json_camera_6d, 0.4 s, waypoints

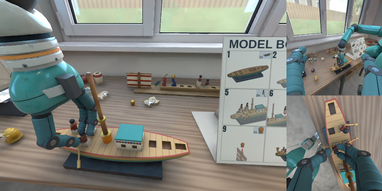R -132 79 228, 4 83 56, 30 -54 79, 12, tips 0 -15 145, 12 14 146, -12 14 146. L -391 -92 -119, 63 -32 70, 77 35 -53, 126, tips 0 75 145, 12 -74 147, -12 -74 147. Base. Head -20 33. Camera 290, 0 -84 -55
{"right": {"position": [-0.132, 0.079, 0.228], "rotation": [-0.954, -0.131, 0.270, 0.297, -0.542, 0.786], "gripper": 0.012, "thumb": [0.000, -0.015, 0.145], "index": [0.012, 0.014, 0.146], "middle": [-0.012, 0.014, 0.146]}, "left": {"position": [-0.391, -0.092, -0.119], "rotation": [0.076, -0.879, -0.471, 0.771, 0.351, -0.531], "gripper": 0.126, "thumb": [0.000, 0.075, 0.145], "index": [0.012, -0.074, 0.147], "middle": [-0.012, -0.074, 0.147]}, "base": [0.000, 0.000, 0.000], "head": [-0.348, 0.577]}

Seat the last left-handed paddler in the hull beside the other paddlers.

{"right": {"position": [-0.132, 0.068, 0.220], "rotation": [-0.954, -0.132, 0.269, 0.297, -0.542, 0.787], "gripper": 0.013, "thumb": [0.000, -0.015, 0.145], "index": [0.012, 0.014, 0.146], "middle": [-0.012, 0.015, 0.146]}, "left": {"position": [-0.390, -0.092, -0.119], "rotation": [0.078, -0.880, -0.469, 0.771, 0.352, -0.531], "gripper": 0.126, "thumb": [0.000, 0.075, 0.145], "index": [0.012, -0.074, 0.147], "middle": [-0.012, -0.074, 0.147]}, "base": [0.000, 0.000, 0.000], "head": [-0.348, 0.576]}
